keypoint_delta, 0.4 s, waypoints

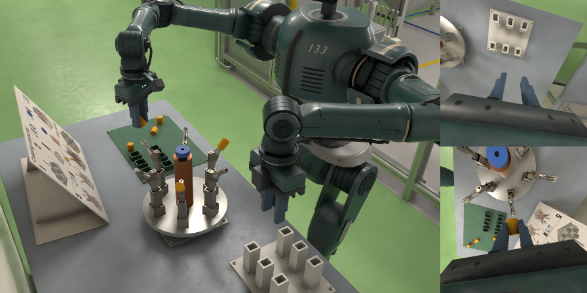R -202 617 999, 0 100 0, -49 0 -87, 20. L 108 602 647, 1 100 -1, 51 -1 -86, 31. Base. Camera 895, 1 57 82, 100 -1 0

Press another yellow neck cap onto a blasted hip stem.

R483533510490501483510500518 L499500500 B500500500
